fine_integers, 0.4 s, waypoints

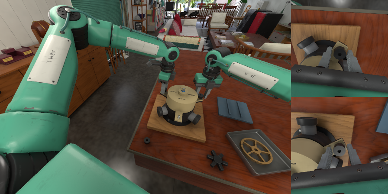R 669 -11 161, 0 1 -100, 41 -91 -1, 38. L 633 179 161, 0 0 -100, 100 5 0, 38. Base. Camera 131 39 558, 66 34 -67, 46 -89 0
66859,-1062,16121,-30605,-6509,-53,3830,63325,17943,16060,21683,22728,-70,3776,0,0,0

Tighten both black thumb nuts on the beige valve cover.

66891,-1093,16141,-30626,-6501,-70,30,63326,17948,16054,21691,22709,-79,0,2,10,0
